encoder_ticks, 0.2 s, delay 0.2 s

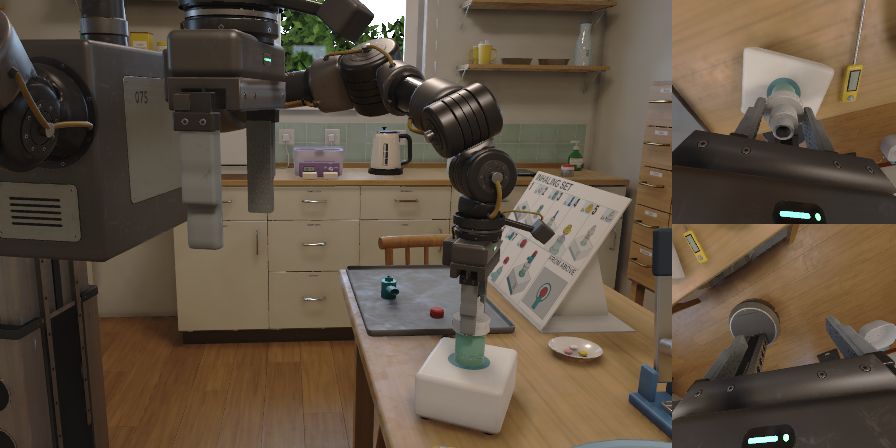R joints -12 136 22 122 -65 38 146, 388 -417 360, 0 0 -100, 0 -100 0, 110. L joints 101 -11 -118 57 -69 25 144, 596 -13 136, 0 0 -100, -28 -96 0, 51. Torso joints 735. Base. Camera 525 -812 442, -16 96 -21, 99 16 1
1906,3597,2294,3439,1312,2485,3704,110,3197,1920,700,2699,1259,2335,3691,51,735,0,0,2048

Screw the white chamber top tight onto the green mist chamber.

1906,3597,2294,3439,1312,2485,3705,110,3196,1921,701,2701,1259,2333,3691,50,735,0,0,2048
